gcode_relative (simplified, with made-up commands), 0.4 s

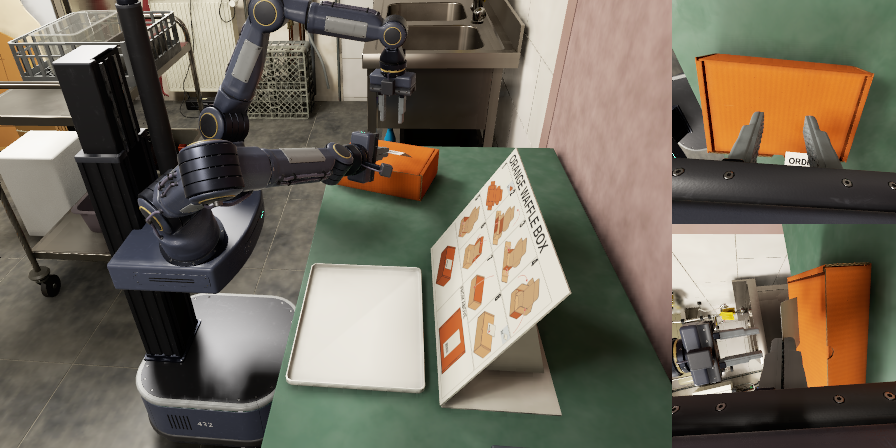R 514 22 161, 44 84 -30, -10 -29 -95, 0. L 532 205 173, 0 0 -100, 95 -31 0, 40. Base. Camera 546 -1113 744, -11 81 -57, 99 11 -4

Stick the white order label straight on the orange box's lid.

T1 G91 G1 X-10.3 Y89.1 Z-11.0 A-0.1 B0.1 C1.4 S0.0
T2 G91 G1 X-0.1 Y0.4 Z0.0
